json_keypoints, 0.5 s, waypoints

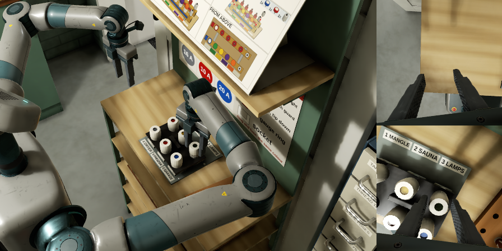R 565 -20 71, -2 2 -100, 23 -97 -2, 47. L 528 355 116, 0 0 -100, 16 -99 0, 56. Base. Camera 54 -696 1202, 37 52 -77, 81 -59 -1
{"right": {"points": [567.6, -21.9, 191.1, 557.6, 13.0, 71.9, 573.1, -52.3, 70.3]}, "left": {"points": [527.5, 355.6, 236.1, 534.0, 317.8, 116.2, 522.1, 392.9, 116.1]}, "base": [0.0, 0.0, 0.000]}

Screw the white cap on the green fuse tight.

{"right": {"points": [565.2, -19.5, 190.4, 535.8, -2.7, 70.5, 594.1, -35.9, 70.3]}, "left": {"points": [527.4, 355.5, 236.2, 533.9, 317.8, 116.3, 522.0, 392.9, 116.2]}}
